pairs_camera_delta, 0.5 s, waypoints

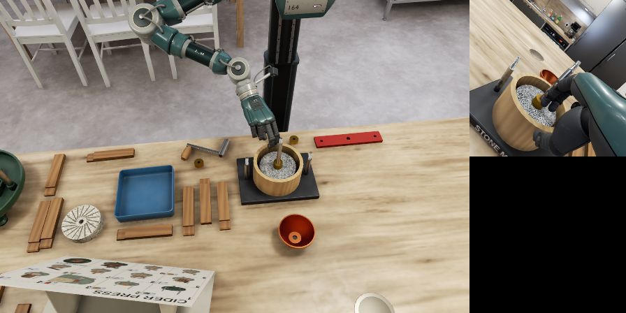R 102 -51 1022, 19 82 54, 37 45 -81, 36, tips 15 21 124, 23 72 125, 6 72 125, -10 40 66, -21 39 60. Base. Camera 903, -3 -61 -79

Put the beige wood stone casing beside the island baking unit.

position x=+2 y=+19 z=+24 rotation rx=-0.1 ry=+0.0 rz=+0.0 grip=+1 thumb thumb_x=+0 thumb_y=+0 thumb_z=+0 index index_x=+0 index_y=+0 index_z=+0 middle middle_x=+0 middle_y=+0 middle_z=+0 ring ring_x=+0 ring_y=+0 ring_z=+0 little little_x=+0 little_y=+0 little_z=+0
